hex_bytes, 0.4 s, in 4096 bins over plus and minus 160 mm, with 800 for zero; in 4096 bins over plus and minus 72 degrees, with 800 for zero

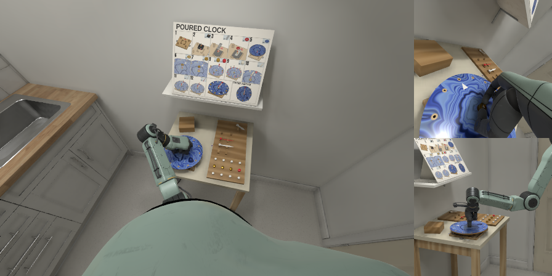R -136 778 496, 4 100 2, 97 -5 23, 5, tips 22 38 128, 25 71 131, 8 54 76, -13 52 68. Base. Head -17 53. Camera 822, 0 80 61, 100 0 0

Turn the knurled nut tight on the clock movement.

800800800800800800F4E7F07A181E80583B820800800800800800800800800800800800
